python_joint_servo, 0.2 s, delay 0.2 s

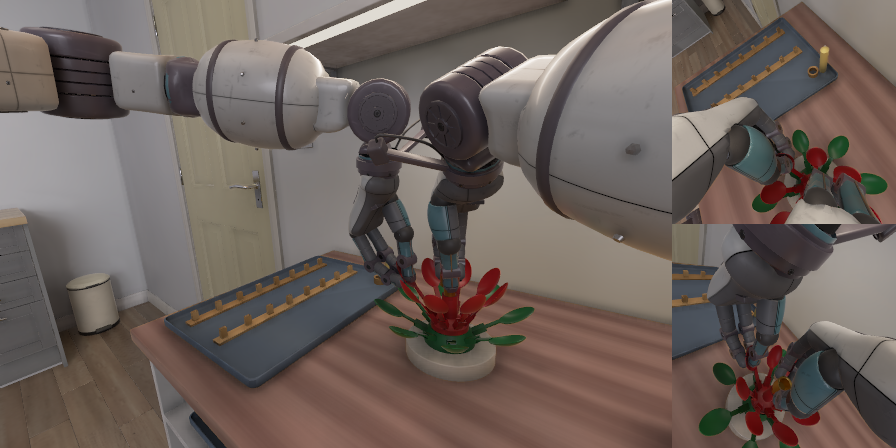R joints 100 28 -70 101 50 -75 43, 784 50 134, 1 0 -100, 90 43 1, 18, tips 21 37 153, 33 76 154, 9 75 154. L joints 129 37 -107 97 88 -83 150, 773 123 121, 7 -47 -88, -5 -88 47, 0, tips 22 -53 152, 33 -67 154, 9 -63 154. Torso joints 413. Base. Camera 348 -147 323, 70 68 -23, 68 -73 -7
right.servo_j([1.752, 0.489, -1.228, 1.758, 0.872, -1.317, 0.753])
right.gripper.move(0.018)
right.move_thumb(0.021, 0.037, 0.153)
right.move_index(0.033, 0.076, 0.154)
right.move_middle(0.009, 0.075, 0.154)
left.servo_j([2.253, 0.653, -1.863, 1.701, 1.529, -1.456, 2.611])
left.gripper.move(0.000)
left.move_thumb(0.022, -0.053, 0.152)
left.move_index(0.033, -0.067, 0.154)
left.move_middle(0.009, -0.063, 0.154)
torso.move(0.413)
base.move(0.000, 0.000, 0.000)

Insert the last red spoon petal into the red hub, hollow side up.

right.servo_j([1.749, 0.483, -1.231, 1.750, 0.875, -1.314, 0.750])
right.gripper.move(0.003)
right.move_thumb(0.024, 0.053, 0.148)
right.move_index(0.032, 0.068, 0.151)
right.move_middle(0.009, 0.071, 0.153)
left.servo_j([2.235, 0.627, -1.864, 1.688, 1.524, -1.446, 2.621])
left.move_thumb(0.024, -0.073, 0.143)
left.move_index(0.031, -0.056, 0.150)
left.move_middle(0.007, -0.052, 0.148)
